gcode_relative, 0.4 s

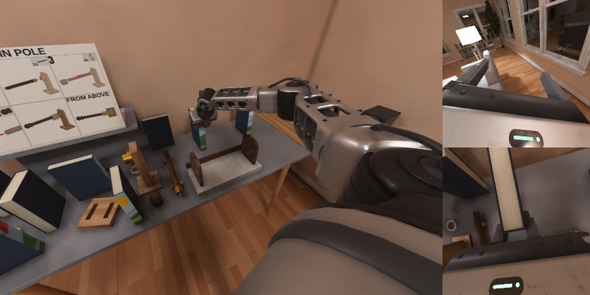R 648 -387 959, 53 -12 -84, -22 -98 0, 31. L 175 623 1143, 55 83 -7, 74 -52 -43, 110. Base. Head -40 40. Camera 106 -55 1356, 58 -50 -64, -65 -76 0

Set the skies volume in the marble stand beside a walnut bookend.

T1 G91 G1 X-80.4 Y-22.7 Z30.4 A0.0 B0.0 C0.0 S0.0
